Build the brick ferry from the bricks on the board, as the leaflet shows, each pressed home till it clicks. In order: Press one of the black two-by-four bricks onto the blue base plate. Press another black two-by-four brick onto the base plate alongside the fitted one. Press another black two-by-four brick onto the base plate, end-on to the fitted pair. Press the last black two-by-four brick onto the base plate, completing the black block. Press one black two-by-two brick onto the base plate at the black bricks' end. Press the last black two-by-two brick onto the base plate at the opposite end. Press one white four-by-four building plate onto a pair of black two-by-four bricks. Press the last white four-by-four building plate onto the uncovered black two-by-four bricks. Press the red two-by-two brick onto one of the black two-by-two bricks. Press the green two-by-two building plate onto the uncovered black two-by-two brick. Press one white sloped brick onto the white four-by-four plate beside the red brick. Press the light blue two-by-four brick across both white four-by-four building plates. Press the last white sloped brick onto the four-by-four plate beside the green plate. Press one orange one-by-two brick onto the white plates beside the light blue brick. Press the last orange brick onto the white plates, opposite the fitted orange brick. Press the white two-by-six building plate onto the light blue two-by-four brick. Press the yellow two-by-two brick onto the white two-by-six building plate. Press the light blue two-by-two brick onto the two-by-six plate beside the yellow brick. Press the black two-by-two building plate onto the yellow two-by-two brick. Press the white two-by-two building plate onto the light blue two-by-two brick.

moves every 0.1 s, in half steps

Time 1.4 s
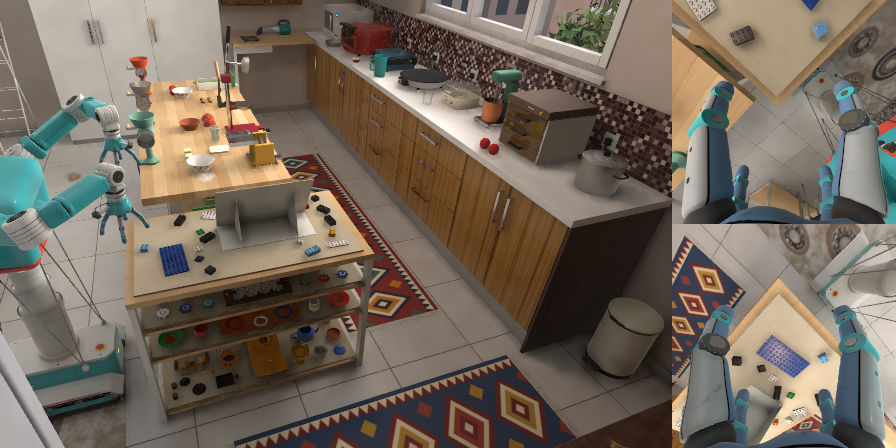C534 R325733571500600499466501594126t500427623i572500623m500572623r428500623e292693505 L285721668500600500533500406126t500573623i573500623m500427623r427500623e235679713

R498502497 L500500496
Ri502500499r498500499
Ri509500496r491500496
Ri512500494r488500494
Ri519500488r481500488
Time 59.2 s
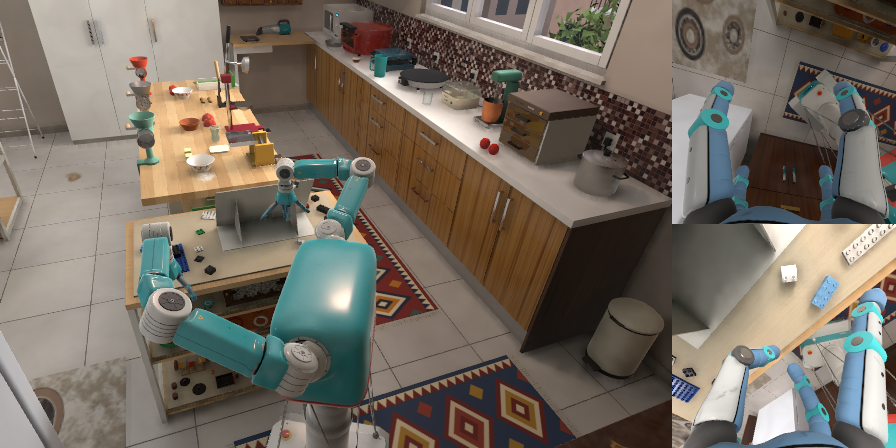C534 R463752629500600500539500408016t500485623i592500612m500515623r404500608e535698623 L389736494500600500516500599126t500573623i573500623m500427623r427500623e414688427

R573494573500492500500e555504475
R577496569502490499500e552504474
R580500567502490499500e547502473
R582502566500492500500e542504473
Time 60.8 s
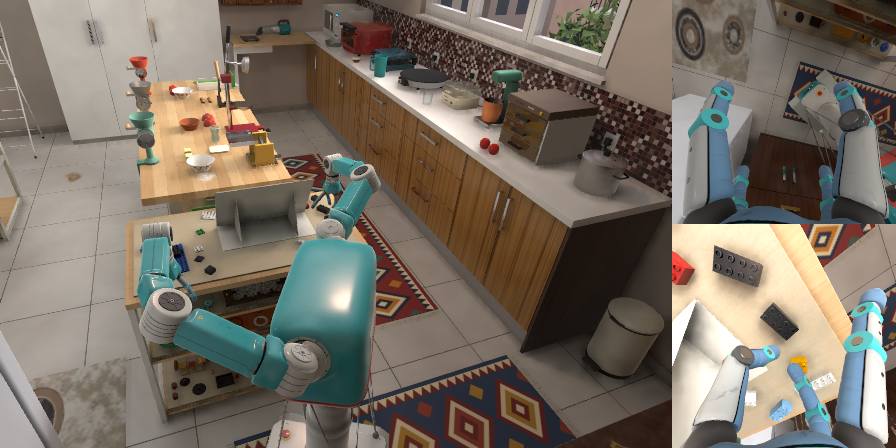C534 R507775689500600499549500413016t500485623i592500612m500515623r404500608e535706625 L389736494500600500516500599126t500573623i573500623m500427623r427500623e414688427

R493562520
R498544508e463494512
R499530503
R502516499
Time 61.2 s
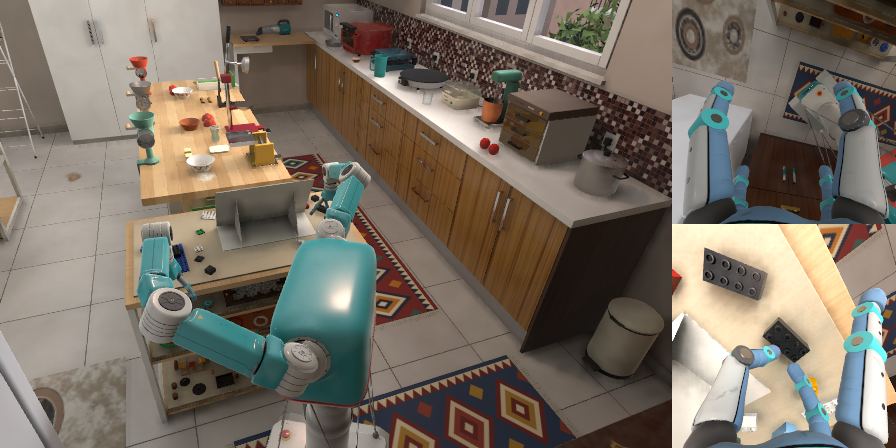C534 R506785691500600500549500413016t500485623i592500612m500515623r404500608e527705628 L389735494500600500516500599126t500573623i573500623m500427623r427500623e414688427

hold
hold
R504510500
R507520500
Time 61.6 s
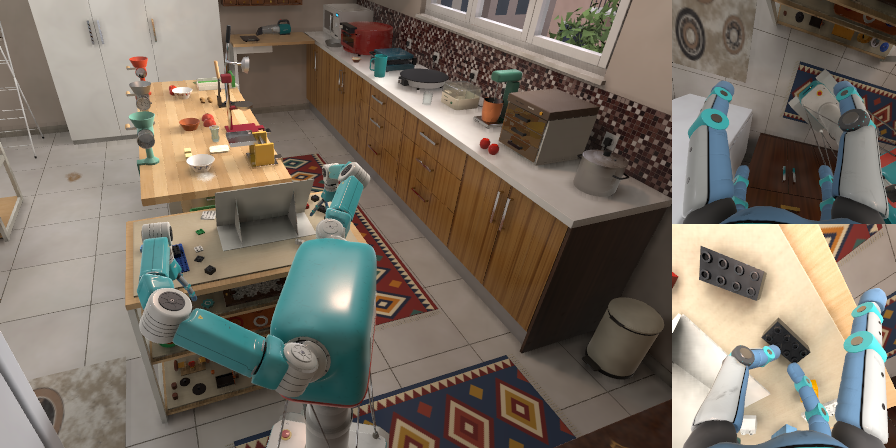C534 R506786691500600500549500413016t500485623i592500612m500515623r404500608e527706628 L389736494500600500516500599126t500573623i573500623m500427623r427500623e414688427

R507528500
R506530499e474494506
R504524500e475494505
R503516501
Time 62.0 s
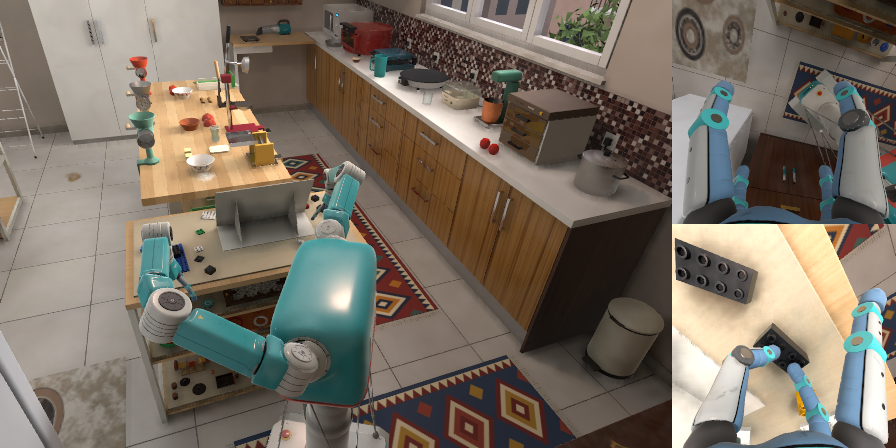C534 R507792691500600500549500413016t500485623i592500612m500515623r404500608e522705629 L389736494500600500516500599126t500573623i573500623m500427623r427500623e414688427

R500508500500498500500
hold
hold
R501502502t500505500m500496500
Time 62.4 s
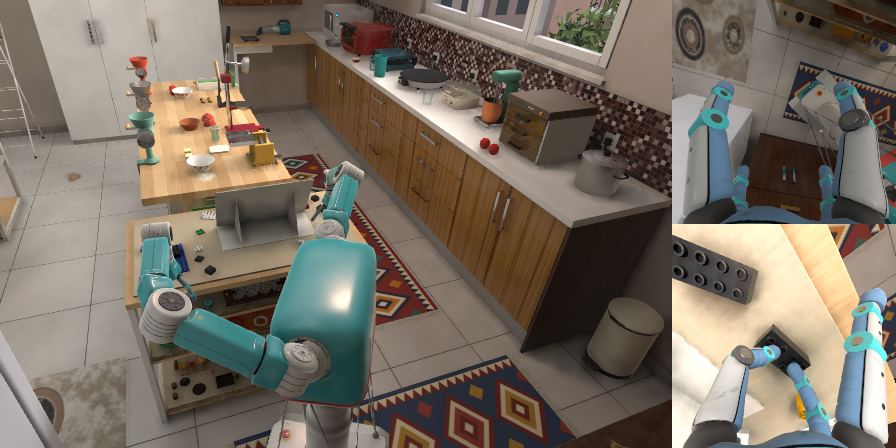C534 R507792691500600500550500413016t500485623i592500612m500514623r404500608e521705629 L389736494500600500516500599126t500573623i573500623m500427623r427500623e414688427

Rm500495500
Rm500497500
Rt500505498i503500497m500493497r501500501
Rt500507496i501500500m500490495r503500503
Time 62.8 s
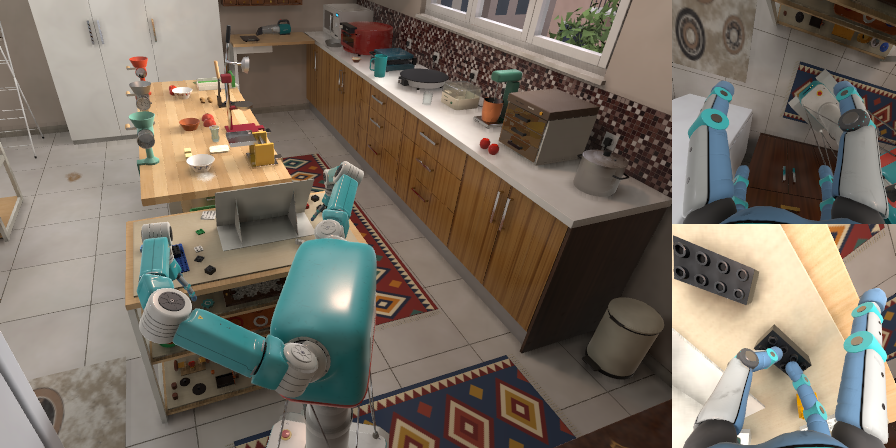C534 R507792691500600500550500413010t500489624i592500612m500512624r404500608e521705629 L389736494500600500516500599126t500573623i573500623m500427623r427500623e414688427

Ri498500501m500490495r505500504
Rt500506497i497500502r505500504
Rt500504498i496500503m500493497r505500504
Ri495500504m500494497r505500504
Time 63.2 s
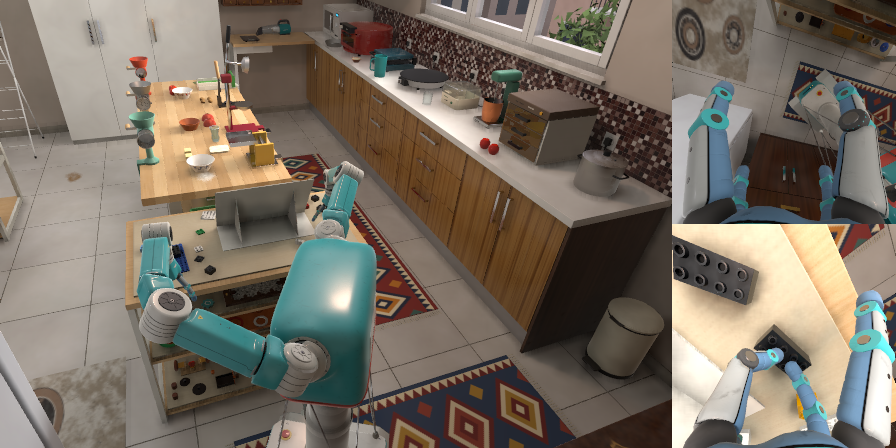C534 R507792691500600500550500413008t500490623i589500614m500511623r409500613e521705629 L389736494500600500516500599126t500573623i573500623m500427623r427500623e414688427

R502502499i496500503r505500503
R501496497500502500500i499500501r504500503
R499488491i502500499
R499474478500504500500
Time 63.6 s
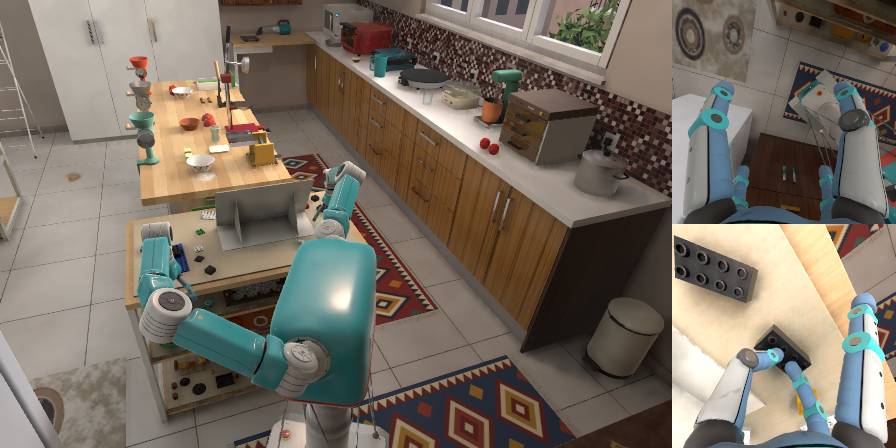C534 R507791690500600500549500413008t500490623i588500616m500511623r414500616e524705628 L389736494500600500516500599126t500573623i573500623m500427623r427500623e414688427

R498460464500508500500i503500498
R497446446500512500500
R494438430500514500500
R488434424500514500500
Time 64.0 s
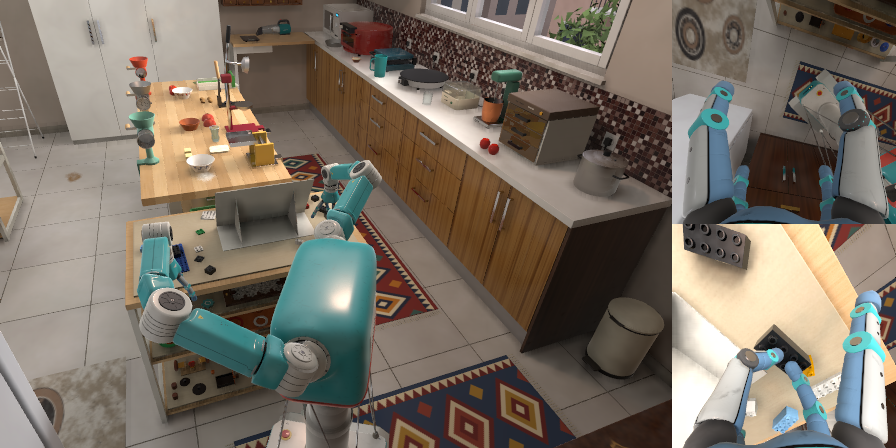C534 R505780679500600500542500409008t500490623i590500614m500511623r414500617e539700621 L389736494500600500516500599126t500573623i573500623m500427623r427500623e414688427

R484434424500516500500
R476440424498518501500
R467444424498518501500m500493497
R453454428498520501500t500505498i499500501m500492496
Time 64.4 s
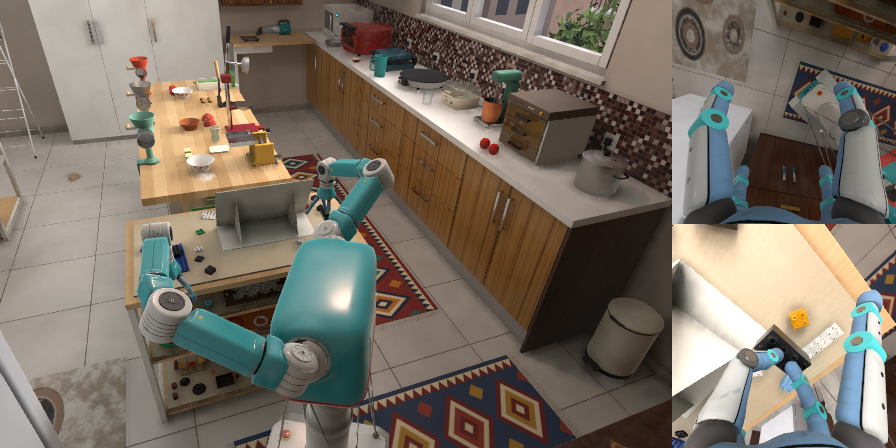C534 R500766663500600501530501405008t500490623i590500614m500511623r414500617e548693613 L389736494500600500516500599126t500573623i573500623m500427623r427500623e414688427

R439462431498522501500i498500501m500491496r501500501
R426474437498522501500m500492496r502500501
R419484441498518501500t500504498m500494497r501500500
R423492436498512501500i498500501r498500499e471504522
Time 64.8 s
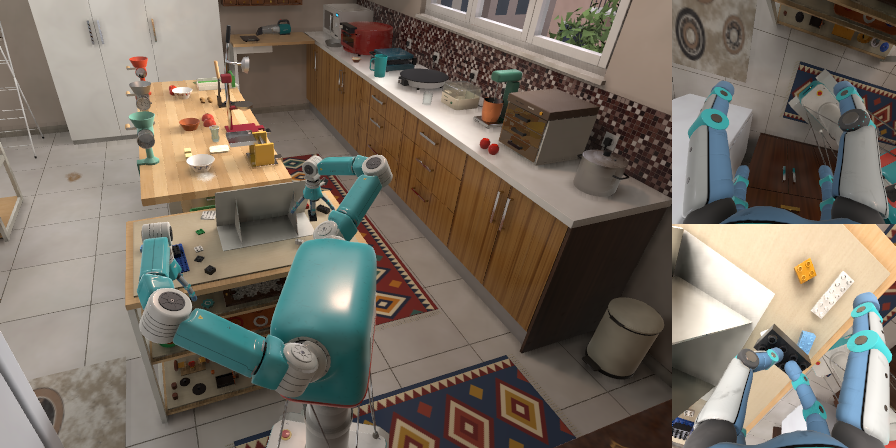C534 R484759649500600501515501401007t500490623i588500615m500510623r416500618e545690613 L389736494500600500516500599126t500573623i573500623m500427623r427500623e414688427

R428498428498506501500i497500502r499500499e473506521
R432508426500504500500i498500501r499500499e466506522
R433518428r499500499e456508528
R429524430r499500499e447514533
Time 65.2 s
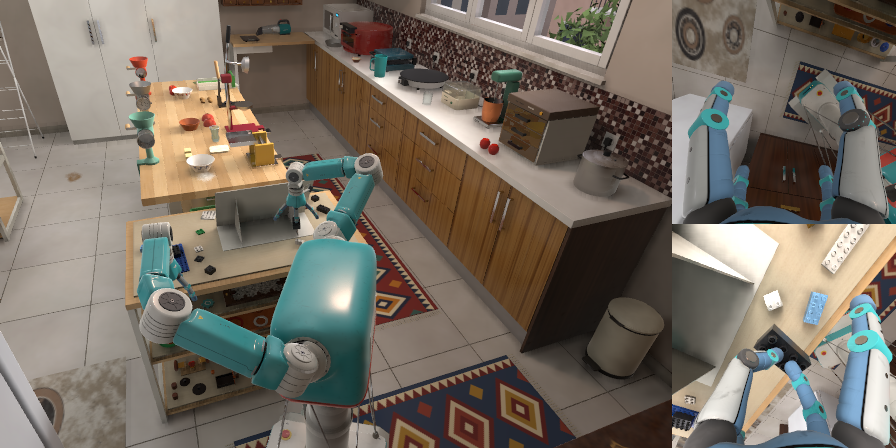C534 R469760634501600501512501401008t500490623i585500616m500510623r414500617e538692618 L389736494500600500516500599126t500573623i573500623m500427623r427500623e414688427

R430528435
R441528446
R455526459498502501500
R473522474
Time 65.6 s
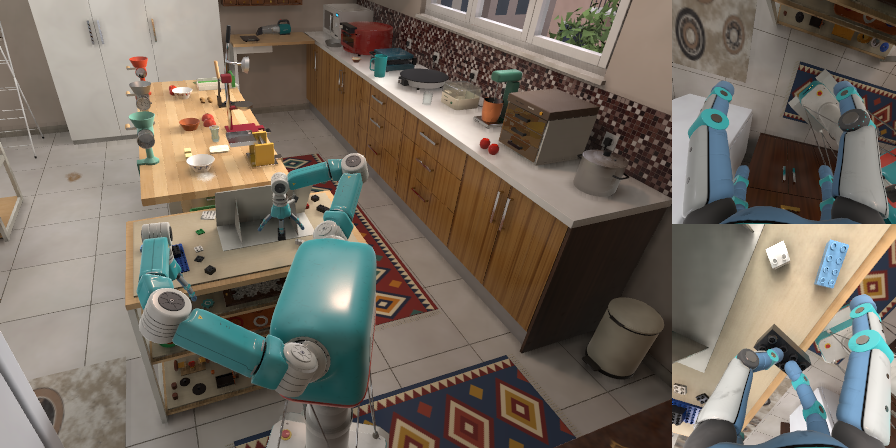C534 R456766622500600500511500401007t500490623i586500616m500510623r414500616e526695625 L389736494500600500516500599126t500573623i573500623m500427623r427500623e414688427

R487518486
hold
R502504499
hold
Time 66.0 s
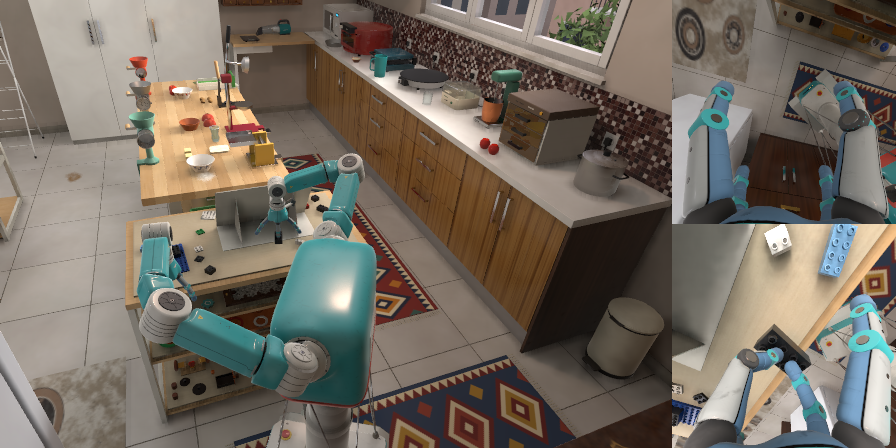C534 R454768620500600500511500401007t500490623i586500616m500510623r414500616e523696626 L389736494500600500516500599126t500573623i573500623m500427623r427500623e414688427

hold
B501500503
B503500513
R500502500 B507500529
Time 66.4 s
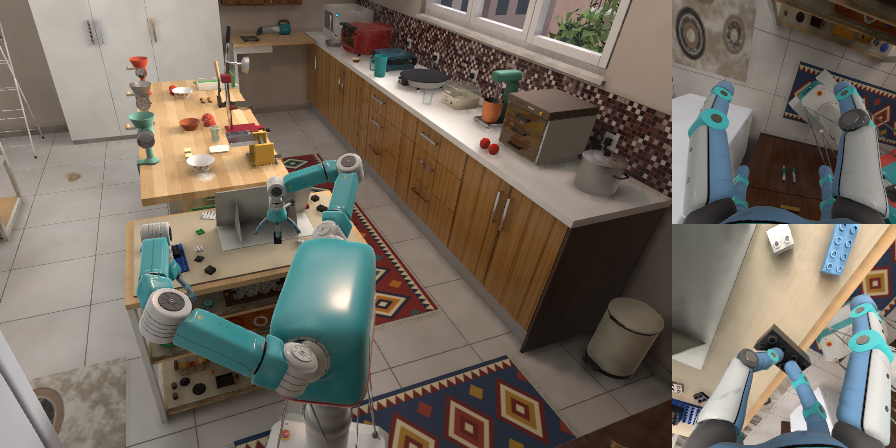C534 R452768620500600500512500401007t500490623i586500616m500510623r414500616e521696626 L388736493500600500514500599126t500573623i573500623m500427623r427500623e414688426

R499502498 L501502497 B510501544
B513502555
R497502499 B515503564
R497502499 L501502497 B517505568
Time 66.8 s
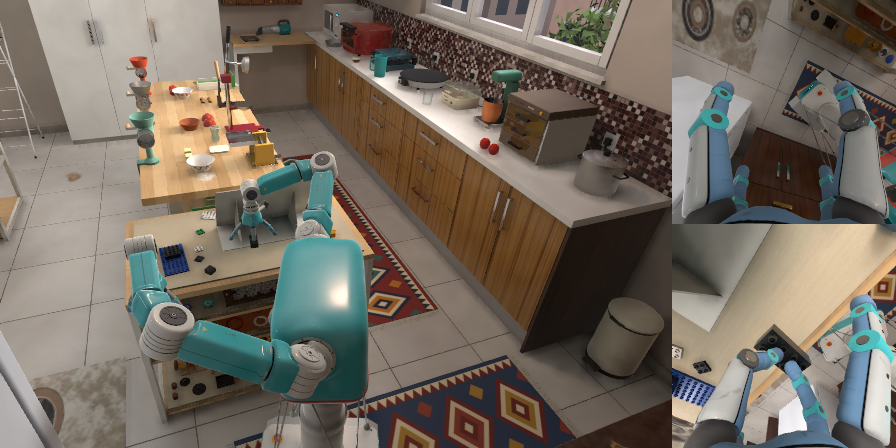C534 R425768611500600500528500404007t500490623i586500616m500510623r414500616e493696628 L383736475500600500498500600126t500573623i573500623m500427623r427500623e419688413

B518507567
B518509561
B517511551
R503502501 B515513538
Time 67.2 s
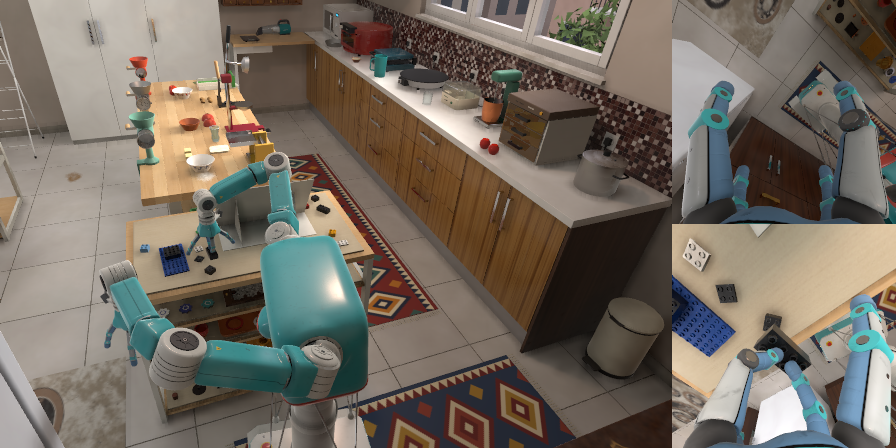C534 R389768590500600500550500413007t500490623i586500616m500510623r414500616e450696623 L380736448500600500475500597126t500573623i573500623m500427623r427500623e430688397

R503502501 B512515527
L501500502 B508517514
R503502505 L500500504 B504519502
R507500505
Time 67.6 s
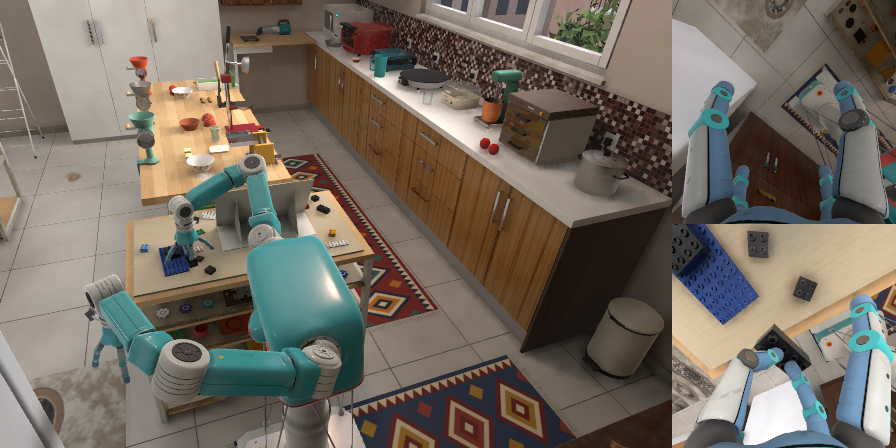C534 R375768581500600500557500418007t500490623i586500616m500510623r414500616e434696618 L378736438500600500467500594126t500573623i573500623m500427623r427500623e433688391

R505500501
hold
hold
hold
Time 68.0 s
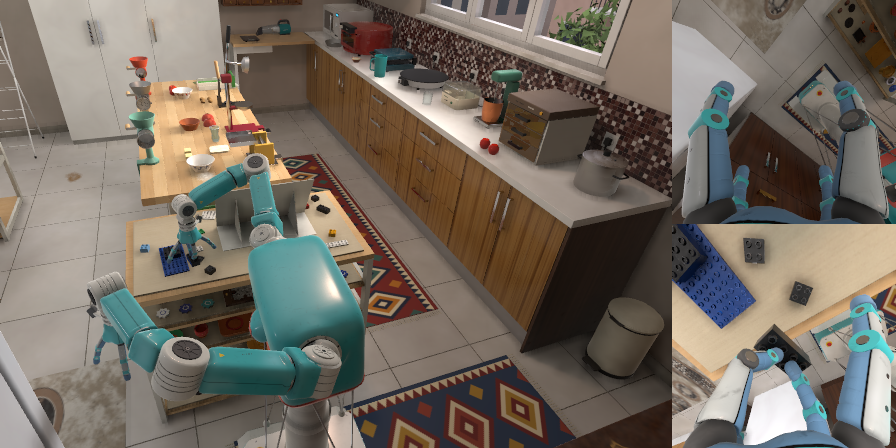C534 R377768582500600500556500417007t500490623i586500616m500510623r414500616e436696619 L379736440500600500468500595126t500573623i573500623m500427623r427500623e432688392

R494502506500502500500 B500500500
R485502514500504500500
R467502524500506500500
R453500534500508500500
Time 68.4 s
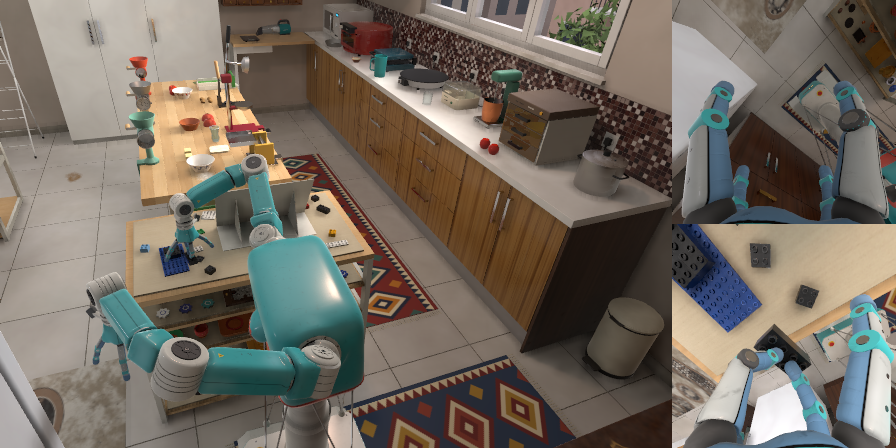C534 R373768585500600500554500416007t500490623i586500616m500510623r414500616e435697619 L378736440500600500468500595126t500573623i573500623m500427623r427500623e432688392

R441500541500510500500
R432502546501510502500
R430502550501508502500
R431508549500508500500
